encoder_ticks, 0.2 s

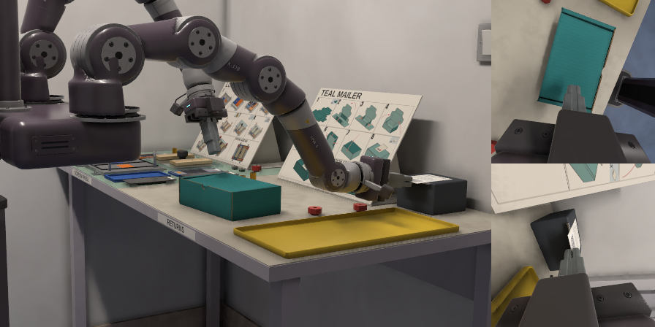R joints 3 81 21 44 0 -48 -89, 768 -232 76, 99 -6 -13, 13 -2 99, 2. L joints -3 16 48 83 40 39 -112, 446 79 136, 1 -41 -91, -99 -14 5, 0. Torso joints 731. Base. Camera -414 -1302 352, 56 81 -15, 82 -57 1
2087,2969,2284,2552,2053,1498,1031,2,2017,2230,2589,2988,2507,2494,779,0,731,0,0,2048

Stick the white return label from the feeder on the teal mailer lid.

2087,2992,2263,2527,2052,1522,1031,0,2017,2236,2586,2982,2505,2497,781,0,731,0,0,2048
